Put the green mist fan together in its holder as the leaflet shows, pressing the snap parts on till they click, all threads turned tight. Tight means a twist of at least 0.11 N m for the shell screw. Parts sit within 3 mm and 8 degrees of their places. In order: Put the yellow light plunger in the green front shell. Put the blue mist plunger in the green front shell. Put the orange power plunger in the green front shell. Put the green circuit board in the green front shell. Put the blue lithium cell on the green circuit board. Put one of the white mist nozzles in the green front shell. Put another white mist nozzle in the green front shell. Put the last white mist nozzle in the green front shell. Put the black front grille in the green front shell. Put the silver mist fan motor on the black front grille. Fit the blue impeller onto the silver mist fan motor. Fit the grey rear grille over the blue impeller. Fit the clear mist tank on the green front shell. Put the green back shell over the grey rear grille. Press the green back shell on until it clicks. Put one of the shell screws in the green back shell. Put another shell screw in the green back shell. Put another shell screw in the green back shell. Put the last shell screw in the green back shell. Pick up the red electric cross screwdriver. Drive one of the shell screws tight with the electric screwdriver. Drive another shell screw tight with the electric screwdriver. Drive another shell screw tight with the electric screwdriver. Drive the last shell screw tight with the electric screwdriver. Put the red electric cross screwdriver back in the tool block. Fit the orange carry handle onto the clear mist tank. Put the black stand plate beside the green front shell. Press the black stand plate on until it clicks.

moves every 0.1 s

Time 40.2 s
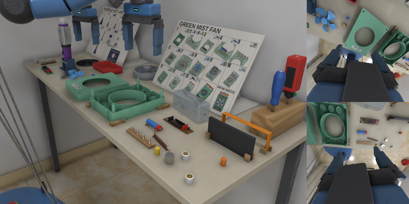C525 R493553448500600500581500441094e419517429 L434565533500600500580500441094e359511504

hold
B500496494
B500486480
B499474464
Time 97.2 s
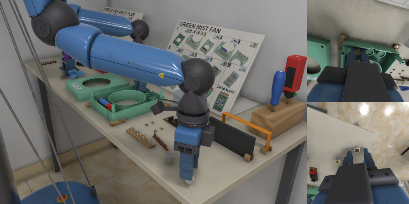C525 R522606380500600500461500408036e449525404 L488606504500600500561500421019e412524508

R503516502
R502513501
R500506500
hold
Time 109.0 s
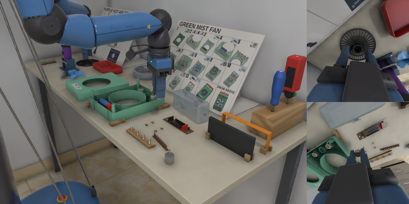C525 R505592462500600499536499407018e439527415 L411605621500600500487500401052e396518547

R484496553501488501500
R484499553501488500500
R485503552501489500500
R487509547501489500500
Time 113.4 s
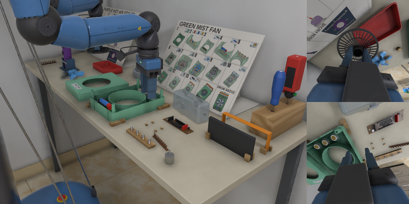C525 R497594463500600501538501408044e436527414 L432589601500600500487500401032e398524531

R506496448499512500500 L522492452
R507497448499512500500 L518496449
R508499447499512500500 L516499447
R509501447499512500500 L515500448
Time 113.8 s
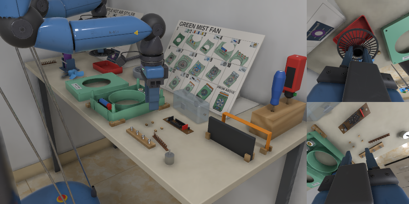C525 R500593440499600501520501402044e428527408 L440587579500600500487500401032e393527516

R511503448499512500500 L513502448
R513506448499512500500 L513504447
R514508449499512500500 L513505447
R515508450499512499500 L513505448
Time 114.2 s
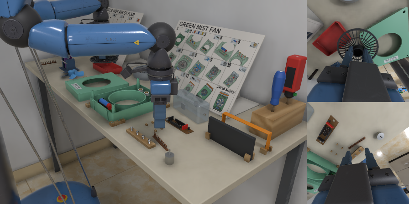C525 R506596417499600501502501400044e427527409 L446588555500600500487500401032e385527506

R515507451499511499500 L513505448
R513507455499510500500 L513505448
R509508466499508500500 L514506447
R506509479499506500500 L515506448
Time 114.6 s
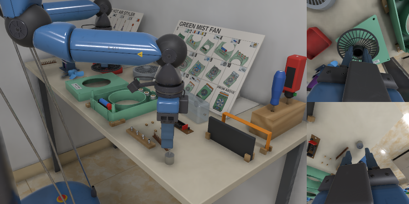C525 R511599400500600501488501401044e432527410 L452590532499600501487500401032e377526504

R503506490 L517506449
L519506449499500500500
L521506450
L522506451
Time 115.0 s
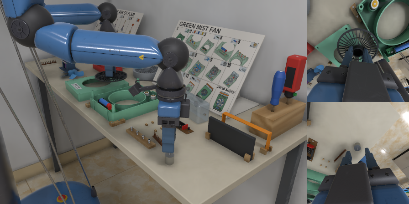C525 R511600399500600500487500401044e433527410 L460593510499600501487501401032e380527508

L524506451
L526506452
L527506454
L526507457
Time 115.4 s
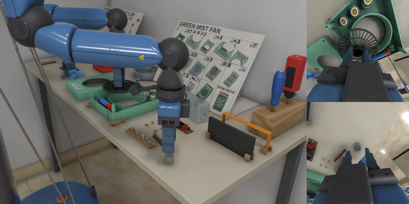C525 R511600399500600500487500401044e433527410 L471596490499600500487500401032e392527508

L522508467
L515509479
L507506489
hold
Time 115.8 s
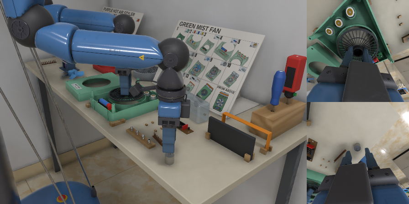C525 R511600399500600500487500401044e433527410 L477599482499600500487500401032e401526505

hold
hold
L502502502
L503505503
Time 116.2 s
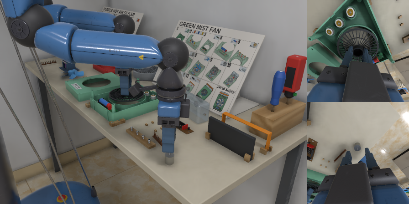C525 R511600399500600500487500401044e433527410 L477599482499600500487500401032e402526505

L502505502
L501505500
L500506500
L499507500
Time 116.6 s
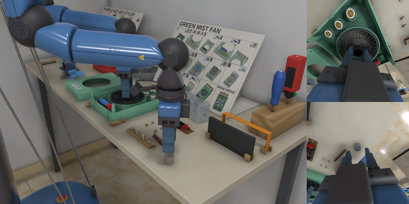C525 R511600399500600500487500401044e433527410 L477602483500600500487500401032e403526505

hold
hold
L500500500
hold
L500502500
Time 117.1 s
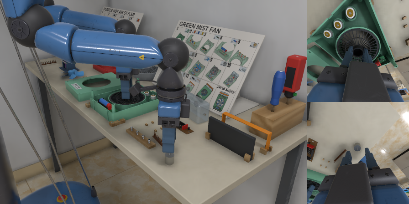C525 R511600399500600500487500401044e433527410 L477603483500600500487500401032e403526505

L500510500
L500518500
L500518500
L500513500
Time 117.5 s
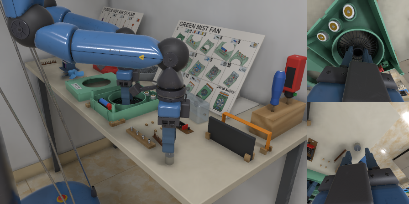C525 R511600399500600500487500401044e433527410 L477610483499600500487500401032e405526504

L500506500
hold
hold
R501508501
